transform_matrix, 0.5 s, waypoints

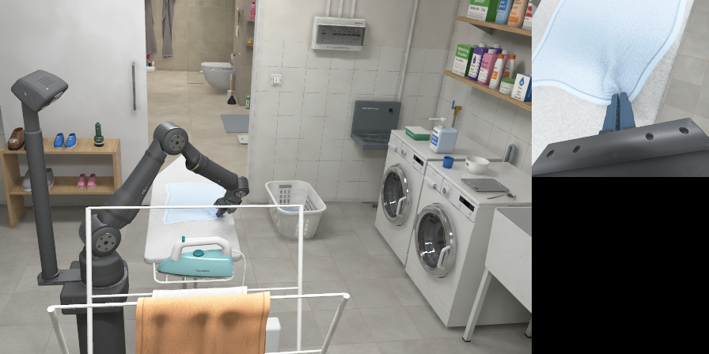R 472 368 902, -32 48 -82, 84 54 0, 3. Camera 296 -1569 1928, 17 90 -39, 98 -16 7
matrix: -0.443 0.839 -0.316 0.472 0.687 0.544 0.481 0.368 0.576 -0.004 -0.818 0.902; gripper: 0.003

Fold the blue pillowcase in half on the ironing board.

matrix: -0.312 0.920 -0.238 0.473 0.796 0.389 0.464 0.422 0.519 -0.045 -0.853 0.990; gripper: 0.005
